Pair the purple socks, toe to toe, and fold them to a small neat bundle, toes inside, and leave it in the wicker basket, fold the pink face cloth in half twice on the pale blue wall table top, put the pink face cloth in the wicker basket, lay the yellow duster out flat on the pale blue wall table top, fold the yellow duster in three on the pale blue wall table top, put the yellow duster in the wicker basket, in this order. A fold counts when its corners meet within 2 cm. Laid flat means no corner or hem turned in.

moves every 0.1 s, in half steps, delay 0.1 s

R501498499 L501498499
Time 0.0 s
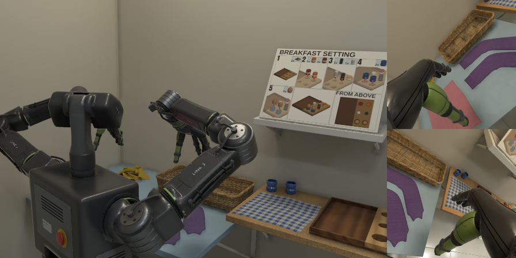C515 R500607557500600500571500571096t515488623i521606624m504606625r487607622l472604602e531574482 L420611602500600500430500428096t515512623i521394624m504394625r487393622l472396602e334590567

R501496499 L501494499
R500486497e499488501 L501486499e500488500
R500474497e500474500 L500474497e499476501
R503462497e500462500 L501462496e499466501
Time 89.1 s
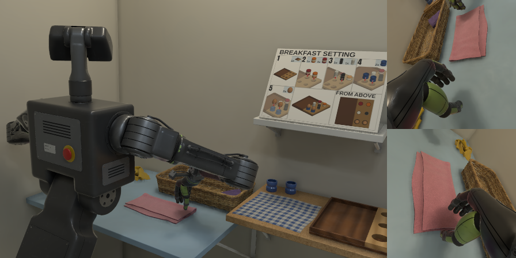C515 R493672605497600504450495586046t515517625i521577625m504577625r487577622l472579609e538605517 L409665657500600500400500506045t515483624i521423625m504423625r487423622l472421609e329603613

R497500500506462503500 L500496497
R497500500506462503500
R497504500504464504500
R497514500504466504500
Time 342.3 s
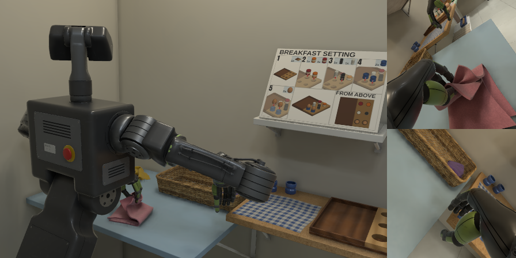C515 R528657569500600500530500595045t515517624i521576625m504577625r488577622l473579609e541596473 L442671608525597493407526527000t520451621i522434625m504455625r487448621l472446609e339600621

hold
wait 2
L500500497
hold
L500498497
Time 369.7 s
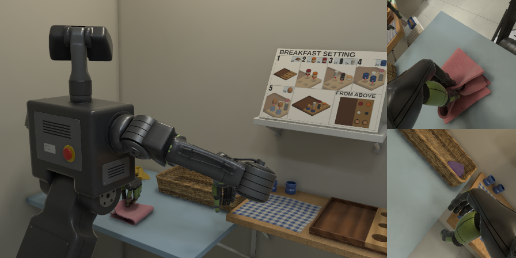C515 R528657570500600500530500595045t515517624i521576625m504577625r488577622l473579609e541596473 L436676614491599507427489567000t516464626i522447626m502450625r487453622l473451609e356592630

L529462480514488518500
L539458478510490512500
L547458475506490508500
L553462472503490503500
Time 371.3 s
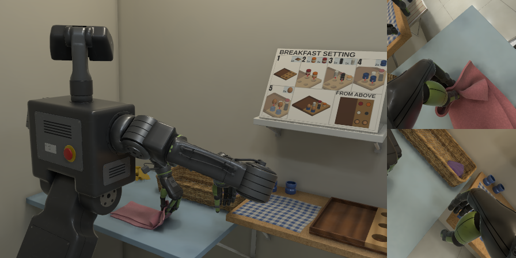C515 R529658569500600500530500595045t515517624i521576625m504577625r488577622l473579609e541596473 L478675591475596514418471549000t516464626i522448626m502450625r487453622l473451609e406592627

L511526494503500503500
L506514497
hold
hold
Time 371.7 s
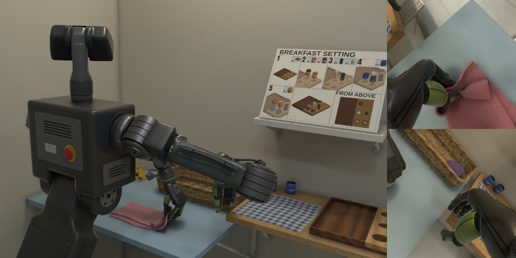C515 R528658569500600500530500595045t515517624i521576625m504577625r488577622l473579609e541596473 L481679590473595516419469549000t516464626i522448626m502450625r487453622l473451609e411595624

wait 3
L499498499t503463482i497520491m502507496r500498500l499498501
L500496497t501484493i499501499m501494500r500493500l498491501
L501496496t499509499i499484501m501486500r498474502l498479501
L503496497t499517499i499484499m501482501r499476500l500477500
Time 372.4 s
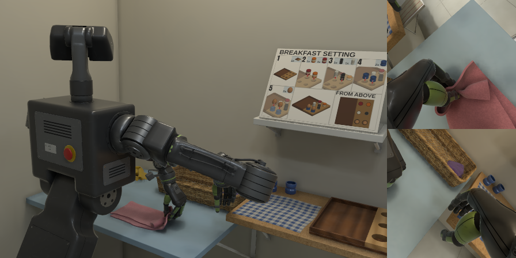C515 R528658569500600500530500595045t515517624i521576625m504577625r488577622l473579609e541596473 L481679590473595516418469549001t516464626i522447627m503448625r487450622l472448610e411595624

L503496497t499521499i499481498m501485499r501483499l501485499
L503496497t500513499i500488498m501487500r502493498l501492499
L501496496t500504500i500494500m500493500l501495499
L503494494
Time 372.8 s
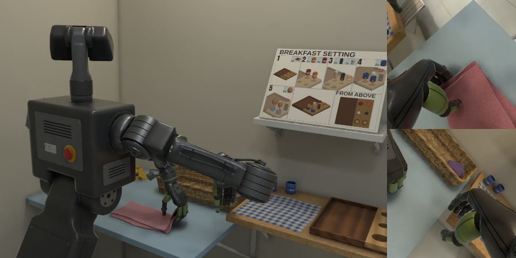C515 R528658569500600500530500595045t515517624i521576625m504577625r488577622l473579609e541596473 L482679589473595516418469549039t515481624i521426625m504428625r487426622l472427609e412595624

L511490491i500501500m500500501
L516486488t500499500m500501500
L518476489498496496500
L518464495497490492500
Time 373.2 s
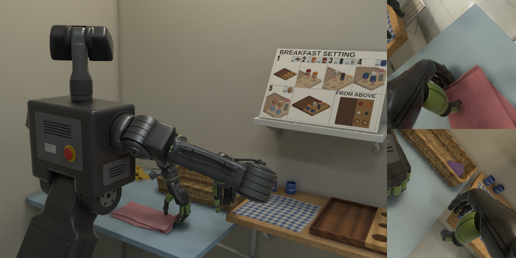C515 R528658569500600500530500595045t515517624i521576625m504577625r488577622l473579609e541596473 L485677587473595516418469549041t515481625i521426625m504425626r488425621l472423609e414595623

L512454505494482489500
L503454511492480485500
L499470507494486489500
L497488503
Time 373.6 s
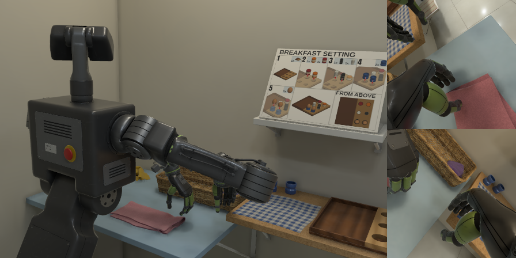C515 R529658569500600500530500595045t515517624i521576625m504577625r488577622l473579609e541596473 L488669588480598509411478540040t515481624i521426625m504426625r488425621l472423609e411592625

L499496499
Le506492500
hold
hold
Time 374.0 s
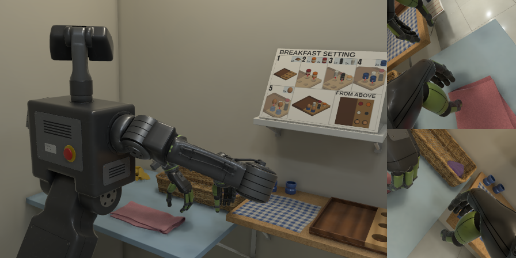C515 R529658569500600500530500595045t515517624i521576625m504577625r488577622l473579609e541596473 L488667588481598508410480538040t515481624i521426625m504426625r488425621l472423609e410590626

R492498503500502500500t500504500i500495500m500495500r500495500l500496500 L482498511501488499500r500503500l500503500
R485500508497502500500t501508499i500496499m500498499l500495500 L466498523501476499500t500494499i500502500m500501500
R482500511497504500500t500504500i500496500m500496500l500497500 L456498530500470497500t500497500m500502500
R482500511497504500500t501509499i500496500m500498500l500498500e502508521 L453498533500468497500t500493499i500503500
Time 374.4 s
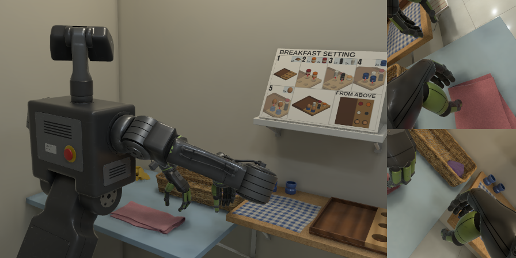C515 R527658571500600499532501595036t515522624i521572625m504574625r488573622l473575609e541598476 L484667591481598506406480527037t515478624i521427625m504426625r488427621l472425609e403590629

R481502512499504501500t500499501i500500501 L452496535500466500500t500501500i500499500m499500500
R484500512499504501500t500507499i500497500m500498500 L453496533500464500500i500501500m500501500
R482502511497504500500t499496500i500501500m500499500 L453496533500464497500
R482502511497504500500t499497500 L453498533500466497500i500501500
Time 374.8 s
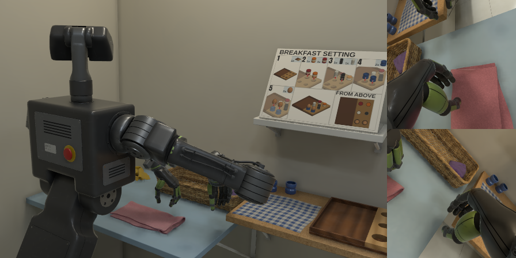C515 R524659573499600498534502594031t516525624i521571625m504572625r488572622l473574609e542600479 L475667598482598501402482505035t515477624i521427625m504428625r488428621l472426609e394591631

R479502511497504500500 L453498533501466499500
R479502514497504500500 L453498533500466500500
R474506517497506500500 L453500533500466500500
R470508518497506500500 L455502532501466499500e456500501
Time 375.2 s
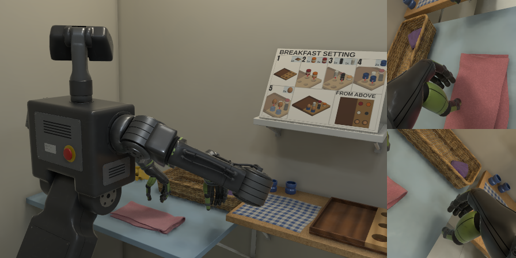C515 R519660576498600496538505592034t515523624i521571625m504571625r488572622l473574609e541605486 L465667607484599496405484475035t515478624i521429625m504429625r488428621l472426609e379593633

R467510521499506501500 L458504532501466499500
R461512524499506501500 L459504533501466499500
R455518529496508502500 L458508532501466499500
R449520532496510502500 L459510530501466499500
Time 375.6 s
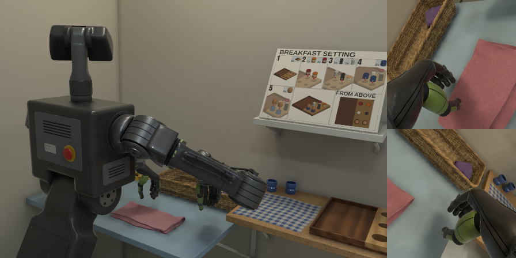C515 R513662581497600494542506591034t515522624i521571625m504571625r488572622l473574609e539610492 L457668614487599493413485454035t515478624i521429625m504429625r488428621l472426609e372593633

R446522535497510500500 L462510530501466499500
R445522534497508500500 L462510530503464500500
R445522534496508502500e467530562 L462510530503464500500
R445524534496510502500e466528561 L463512529501466499500
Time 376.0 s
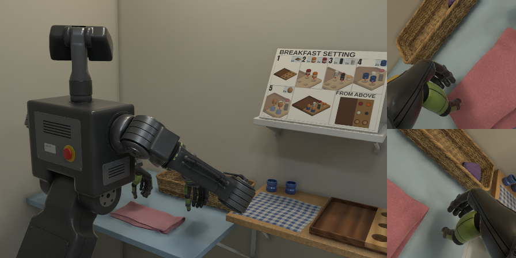C515 R502667589495600492548509587034t515522624i521571625m504571625r488572622l473574609e533619506 L449670621490599491428487432035t515478624i521429625m504429625r488428621l472426609e364596631

R453530530499508501500 L469520526501472499500
R463536523499506501500 L473530521501476501500
R479536511 L485532511500486500500
R493532502 L496530502e506510497
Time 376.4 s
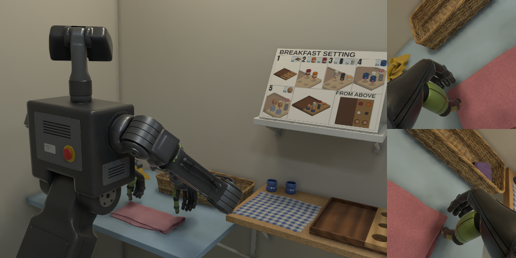C515 R492675596493599489553512584034t515522624i521571625m504571625r488572622l473574609e526625516 L442675627493599490445488417035t515478624i521429625m504429625r488428621l472426609e359599629

R500518497 L500518497
R501504499
hold
R500498497
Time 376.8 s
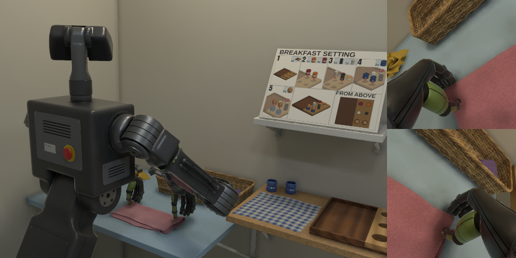C515 R491679596493599490553512584034t515522624i521571625m504571625r488572622l473574609e524627516 L441680627494599490447488416035t515478624i521429625m504429625r488428621l472426609e360601629

hold
hold
R503498497 L503496497
hold
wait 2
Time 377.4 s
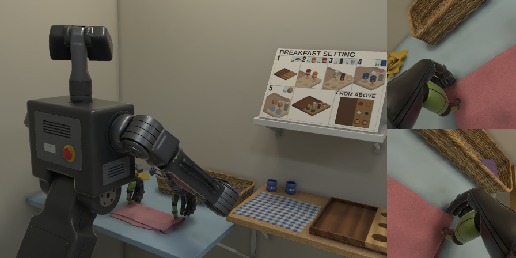C515 R491679596493599490553512584034t515522624i521571625m504571625r488572622l473574609e524627516 L442679627494599490447488416035t515478624i521429625m504429625r488428621l472426609e360601629

R500504500 L501504501
R502514504 L500514508501500501500
R502520507 L501518511
R502516504 L500516508
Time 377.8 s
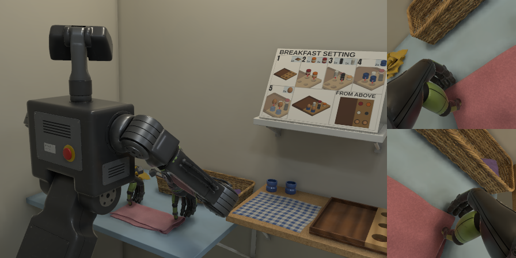C515 R491682597493599489553512584034t515522624i521571625m504571625r488572622l473574609e524627516 L442682629493599490447488416035t515478624i521429625m504429625r488428621l472426609e361601629

R501510501 L500512503
R499506499 L499508499
R499506499 L498508496i500498501
R500506500 L498506496t500499501m500499501
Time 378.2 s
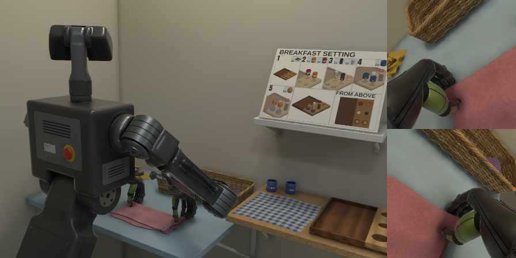C515 R491684597494599490553512584034t515522624i521571625m504571625r488572622l473574609e523628516 L442683630494599491446489416034t515479624i521430625m504429625r488428621l472426609e361602628

R500506497t501499500 Li500497501
Ri501502501 Lm500498500
Rt501500501m500501501 Li501496501m500498500
hold
Ri500503501 L498504496i501495501
Lt500499499
Ri500504501m500502500
